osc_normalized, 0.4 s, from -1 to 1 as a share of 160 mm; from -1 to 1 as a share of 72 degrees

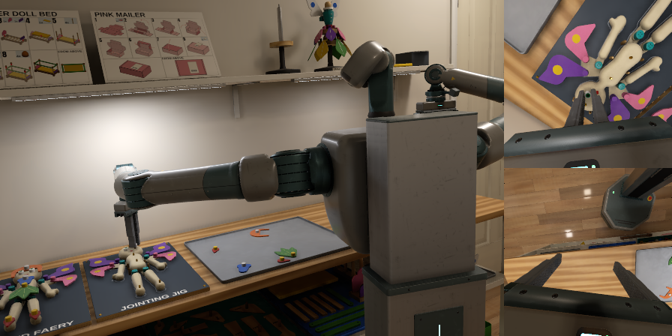R 419 -404 1112, 0 0 -100, 0 100 0, 128. L 597 700 848, 0 0 -100, -90 44 0, 16. Base. Camera -920 519 1356, 97 -18 -18, -19 -98 -8

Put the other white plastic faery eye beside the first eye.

[0.000, 0.000, 0.000, 0.000, 0.000, 0.000, -1.00, 0.001, -0.001, -0.035, 0.000, 0.000, 0.000, 1.00, 0.000, 0.000, 0.000]
